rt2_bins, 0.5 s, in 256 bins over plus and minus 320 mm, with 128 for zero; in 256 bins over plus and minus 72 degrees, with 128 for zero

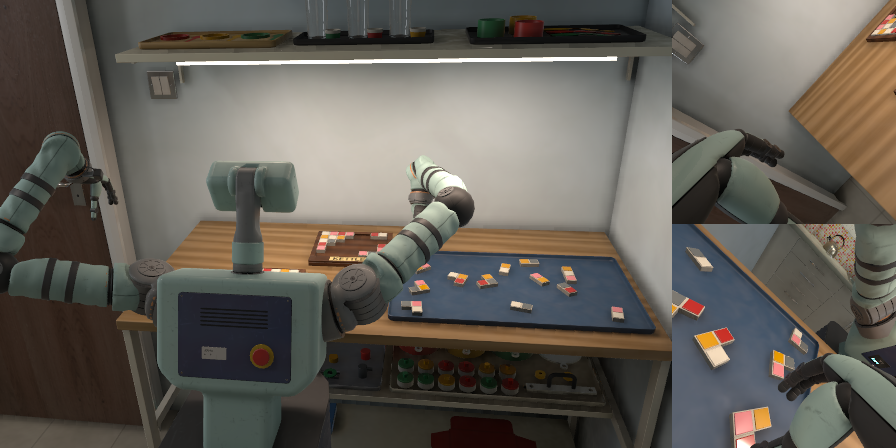R 540 -356 913, 8 -3 -100, -99 13 -8, 55, tips 12 5 104, 18 73 106, 4 73 105. L 333 419 1092, 0 0 -100, -100 0 0, 81, tips 13 10 103, 18 -89 104, 3 -90 105. Base. Camera -914 -357 1643, 90 15 -41, 14 -99 -3

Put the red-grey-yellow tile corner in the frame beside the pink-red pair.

0 108 84 125 130 133 58 81 128 128 128 128 128 128 128 128 128 128 128 128 128 128 128 0 128 128 128 128 128 128 128 128 128 128 128 128
